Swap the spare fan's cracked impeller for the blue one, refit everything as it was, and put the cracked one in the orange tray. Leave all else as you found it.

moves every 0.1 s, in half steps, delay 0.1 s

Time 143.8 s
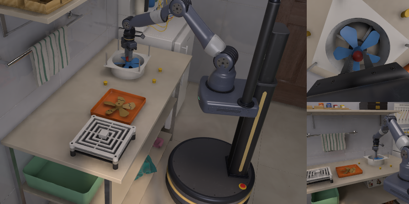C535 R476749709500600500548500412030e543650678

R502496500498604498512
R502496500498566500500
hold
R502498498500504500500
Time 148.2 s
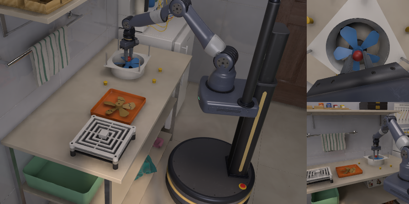C535 R476748709500600500439500421031e543650678

R502498500500548500500
R502498500500594500500
R502498500500610500500
R502498500500610498500
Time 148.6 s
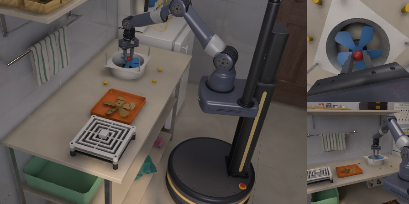C535 R476748709500600500411500455031e543650678

R502498500500612498500
R502498500500614498500
R502498500500610498500
R502498500500610498500
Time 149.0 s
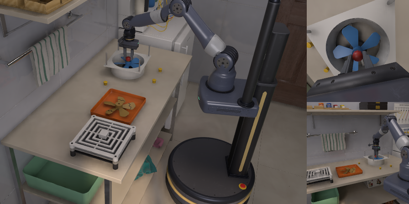C535 R476748709499600500406499535031e543650678

R502498500500612498500
R502498500498612498500
R502498500498614498500
R502498500498612498500
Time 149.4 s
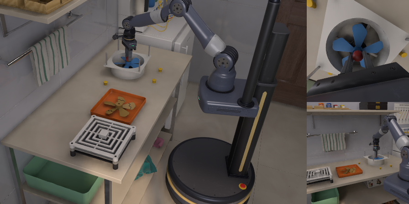C535 R476748709499600501464499593031e543650678

R502498500498610498500
R502498500498610498500
R502498500498612498500
R502498500498612500500
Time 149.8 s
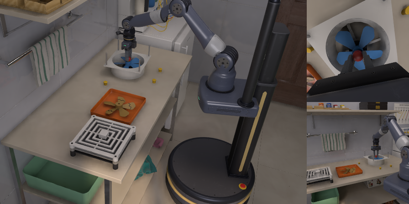C535 R476748709500600501544499590031e543650678

R502498500500612500500
R502498500500612500500
R502498500500610500500
R502498500500612500500
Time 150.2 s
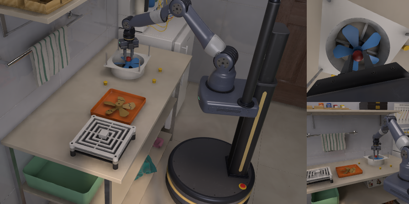C535 R476748709500600500596500528031e543650678

R502498500500614500500
R502498500500604498500
R502498500500568498500
hold
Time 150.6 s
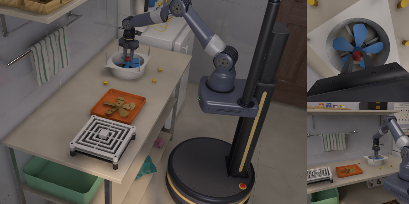C535 R476748709500600500587500451031e543650678

hold
R502498500500502500500
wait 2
R502498500500536500500
R502498500500564500500
